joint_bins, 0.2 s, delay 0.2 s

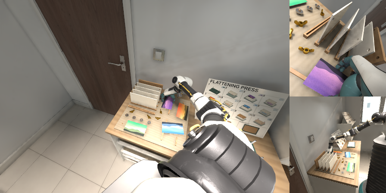R joints 11 54 63 78 -66 -58, 388 -585 28, -9 -5 -99, 87 48 -11, 72, tips 15 3 124, 24 90 125, 6 90 125, -10 40 66, -21 40 59. Torso joints 424. Base. Head -40 46. Camera 54 -58 708, 53 -44 -72, -64 -77 0

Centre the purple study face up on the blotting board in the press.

128 128 128 128 128 128 172 128 132 128 128 124 128 128 124 128 128 128 128 128 128 128 128 128 128 128 128 128
